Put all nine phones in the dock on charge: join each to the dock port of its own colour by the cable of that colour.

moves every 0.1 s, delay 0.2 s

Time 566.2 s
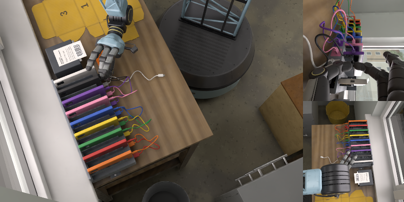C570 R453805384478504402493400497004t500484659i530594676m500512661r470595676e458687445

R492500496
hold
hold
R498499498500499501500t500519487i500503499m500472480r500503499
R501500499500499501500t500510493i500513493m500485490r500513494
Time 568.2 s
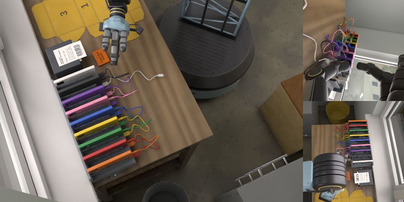C570 R466792394499516401515402485017t500479657i530624657m500518660r470622659e464670443

R526493503510468526500
R525495502508467526500
R525497501507467525500
R525499500506467525500
R524501500505466524500
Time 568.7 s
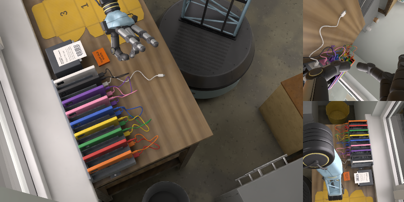C570 R480790396538541417564424492015t500480657i530624657m500518660r470622659e481653430

R524503499504465524500
R524505498503464523500
R524508498501464522500
R523511497501464522500
R521516497500464521500
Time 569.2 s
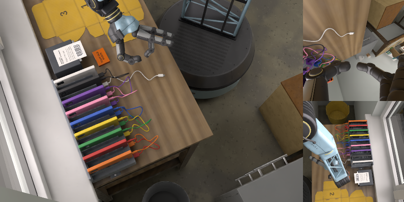C570 R493791397556566449583456534015t500480657i530624657m500518660r470622659e501642418

R521518496500463520500
R519522496500464519500
R517524496500466517500e539504475
R514526497500470514500
R510526498500475512500
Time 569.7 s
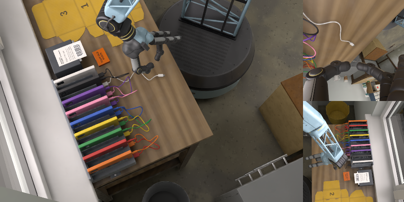C570 R503801396550585483556483581015t500480657i530624657m500518660r470622659e520639407

R507526499500483509500
R505526500500490505500
R503522500500496502500
R501516500
R500508500
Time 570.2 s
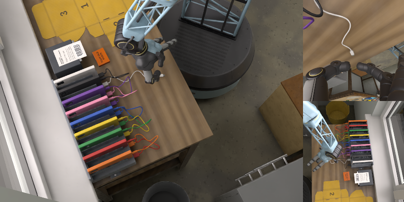C570 R507815396540592498528490596015t500480657i530624657m500518660r470622659e529646398

hold
hold
hold
hold
R500502499499498497500
R500505499499497494500
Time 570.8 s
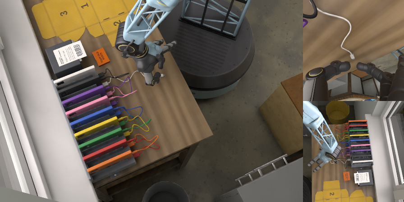C570 R508818395540592498528490596015t500480657i530624657m500518660r470622659e528649396

R499508499498495489500
R499509499498493486500
R500510500497492484500
R500510500498493485500
R500510500498496490500
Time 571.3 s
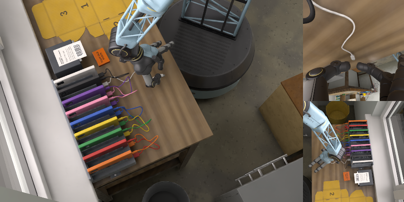C570 R508820395552586499520489597015t500480657i530624657m500518660r470622659e520656396

R500509499
R500508500
R501507500
R500505500
Rt500499501
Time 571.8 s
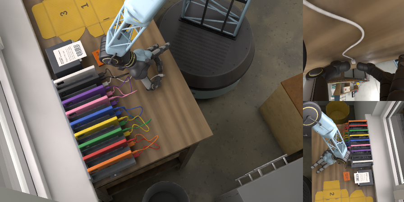C570 R508825395563577501511490599015t500480657i530624657m500518660r470622659e512666395

Rt500499502
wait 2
Rt500501501m500497500r500502498
Rt500503501m500495500
Rt500503501
Rt500503501m500495500r500503497
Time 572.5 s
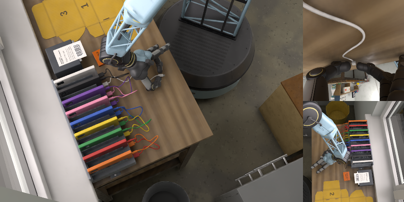C570 R508826395563577500511490599013t500481657i530625657m500517660r470622660e511667395

Rt500503501m500495500
Rt500498501m500499500
Rt500503498i500497503m500492495r500502498
Rt500509495i500493506m500483489r500498501
Rt500513493m500478485r500495504
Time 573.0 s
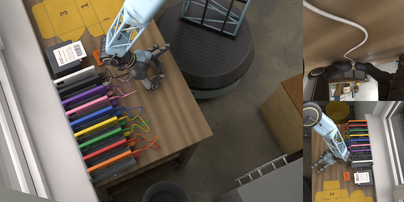C570 R508826395563577500512490599006t500484657i530625657m500513661r470621660e511667395

Ri500492506r500493505
R501503501t500515492i500492506m500477485r500495504
Rr500497502
Ri500492506r500499500
hold
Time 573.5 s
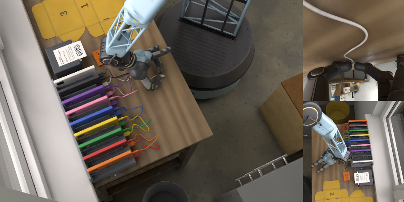C570 R508826395563578501511489599005t500484657i530621660m500512660r470609670e512667395

hold
R499494501
R496485501500502499500
R492477502501511496500i500492506r500505497
R488474505503521492500t500511493i500492505m500481488
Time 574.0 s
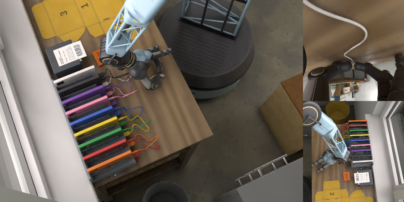C570 R507824395563578501512489599005t500484658i530616663m500512660r470603674e512666395

R483474508505529488500t500509495i500492505m500485492r500504498
R482476508506533486500t500510494i500492505m500483490
R482479508506535484500t500512493i500492505m500481488r500501499
R483481508505535483500t500513491i500492505m500479486
R483483508504534481500t500515490i500491504m500477484r500499500
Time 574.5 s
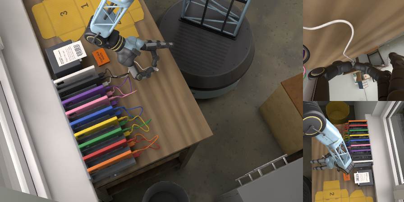C570 R501811397571567477550476583004t500484658i530605671m500512661r470606671e502661404

R483484508504534480500r500497502
R482487508504534479500t500516490i500495502m500476484r500496502
R482489508503533479500r500496502
R482491507502532478500
R482493507501532477500r500497501
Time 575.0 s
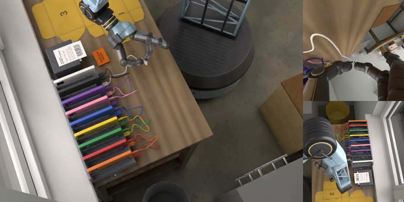C570 R491803400565547440575448540004t500484658i530595676m500512661r470603673e484662420

R480496507500532476500r500496502
R479499506499531476500
R479502506498530475500r500496502
R479504504496530475500
R478507503495530475500
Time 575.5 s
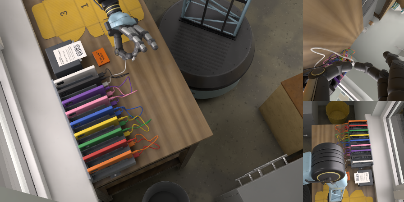C570 R480800403537526411558418500004t500485658i530594676m500512661r470598675e469669436

R477508501493529475500
R476507498492526476500
R476507495492524479500
R476506491493520483500
R477505488494516486500
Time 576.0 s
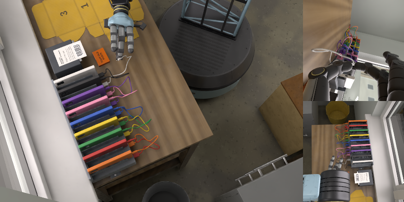C570 R467802403497508400513401492004t500485658i530594676m500512661r470596676e456682453

R477504487496509492500
R478503486
R484502488
R490502491t500513492i500499501m500480487r500498501
R494501496t500511493m500483490
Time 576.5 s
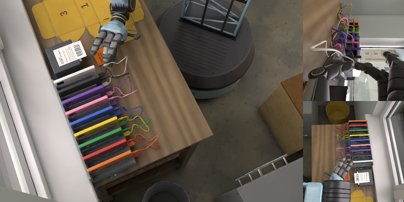C570 R455804397480502402496400498004t500485658i530594676m500512661r470596676e453688459

R496500498t500508495i500498501m500488493r500497501
Ri500499500r500499500
hold
Ri500502499
R500500500
hold
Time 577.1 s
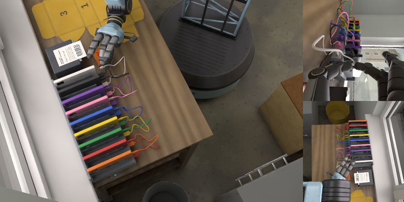C570 R452805396479503402496400498004t500485658i530593677m500512661r470594677e453688459

hold
R500501502500502500500t500509495m500485492
R499502503500503500500t500510494
Rm500485491
R499500500
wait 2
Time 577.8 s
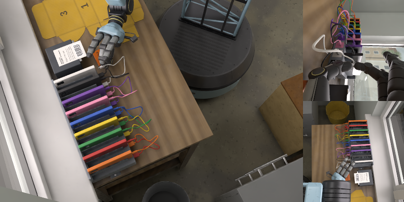C570 R452805396477503403496400498004t500485658i530594677m500512661r470594677e453689459

hold
R500500500
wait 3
R499500499
R498501498
R497500497
R497500498
R498500498
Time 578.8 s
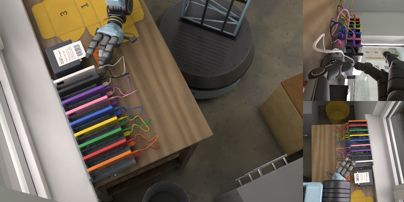C570 R451805396477503403496400498004t500485658i530594677m500512661r470594677e453689459

R498500498
R498500497
R497500498
R498500498
R497500498
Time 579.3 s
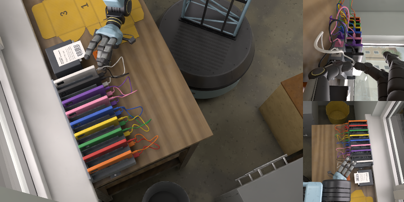C570 R450805395477503403496400498004t500485658i530594677m500512661r470594677e453688459

R497500498
R500500500t500511493m500483490
Rt500512492m500480488
hold
hold
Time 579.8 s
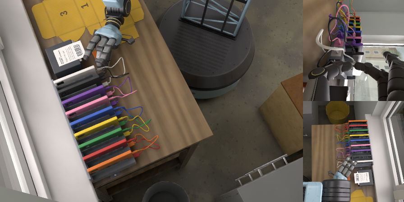C570 R449805394477503403496400498004t500485658i530594677m500512661r470594677e453688458

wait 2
R499500500m500481489
R498500499t500510494i500499500m500485491
R497499499
R496499498t500512493i500501500m500482489
Rt500513491m500479486
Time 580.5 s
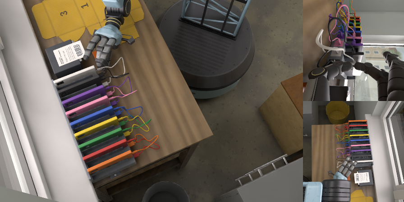C570 R449805394477503403496400498004t500485658i530593677m500512661r470594677e453688458

Rt500515490m500476484
Rt500517489m500474482
Rt500518487m500471479
Rt500519487m500470478
R497500498
R495500498
R494500497
R493500497500501500500
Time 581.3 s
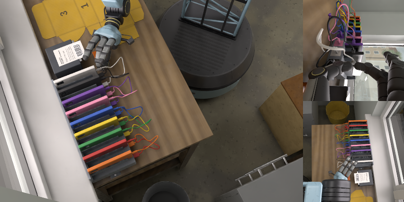C570 R449805394477503403496400498004t500485658i530595676m500512661r470594677e453688458

R494500497
hold
hold
R496499498
R497499498
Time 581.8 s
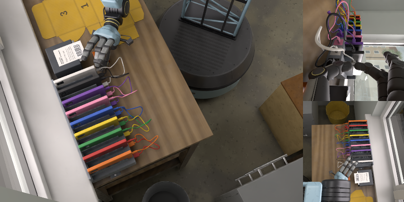C570 R447805393476503403496400498004t500485658i530595676m500512661r470594677e453688458

R497499498
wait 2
R499499499500500500500t500510494m500483491
R501500500t500500499m500499500
Rt500499500m500501500
R501500500
Rt500498500m500502500
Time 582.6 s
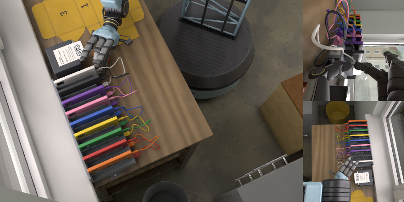C570 R447805393476503403496400498004t500484659i530595676m500512661r470594677e453688458

hold
Rt500495500i500507497m500506500r500507497
Ri500517491m500505499r500517491
Rt500497500i500517490r500520488
Ri500515490r500520487
R501499503t500499500i500512491r500515489
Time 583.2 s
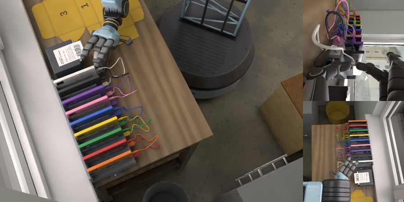C570 R447805393476503403496400498014t500480658i530606671m500517661r470604672e453688458

R503497508t500495500i500512491m500504500r500510492
R507491515t500491500m500508500
R515482520t500489500i500505496m500511500r500505496
R523473522t500488501i500502498m500512500
R533468520t500490502i500501499m500510500
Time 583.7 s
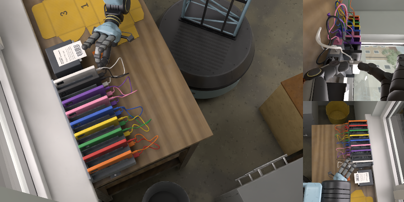C570 R449803397476503403496400498025t500475658i530623659m500523660r470621661e453686460

R538466516t500493501r500501499
R539466514i500503497
R537468512t500498499
R533472511e503481515
R528477508t500500499e499485525
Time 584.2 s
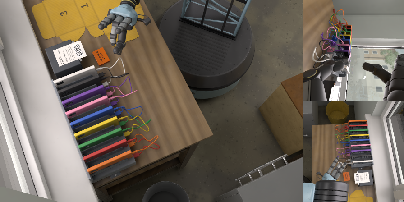C570 R466786407476504403496400497048t500464659i530623659m500535661r470625657e456673463

R523481507e499489521
R518485505
R513490503
R507494502
hold
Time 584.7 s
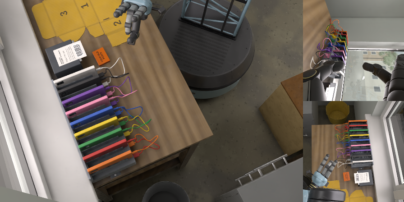C570 R479776410476504403496400497048t500463658i530622659m500535661r470625657e457665470

R501500500
hold
hold
hold
hold
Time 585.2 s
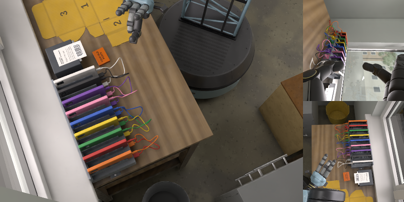C570 R480775411476503403496400498048t500464658i530622659m500535661r470625657e457665470

hold
hold
hold
hold
hold
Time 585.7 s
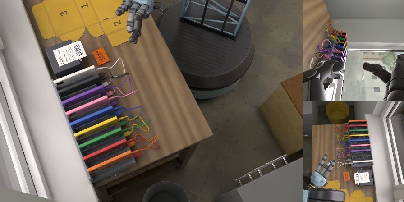C570 R480775411476503403496400498048t500464658i530622659m500535661r470625657e457665470

hold
hold
hold
hold
hold
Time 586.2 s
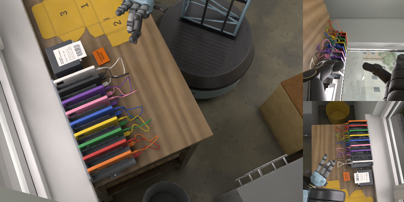C570 R480775411476503403496400498048t500464658i530622659m500535661r470625657e457665470

done
